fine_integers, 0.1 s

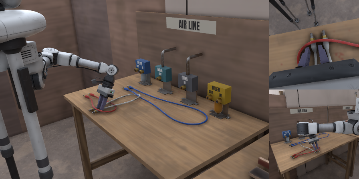R 606 -29 26, -46 14 -88, 28 96 0, 26. Camera -365 -1060 680, 73 58 -37, 60 -80 -8
60551,-2880,2649,-3806,-26190,-964,2613

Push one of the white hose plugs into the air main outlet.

60004,-2747,1940,-3792,-26260,-1049,2613
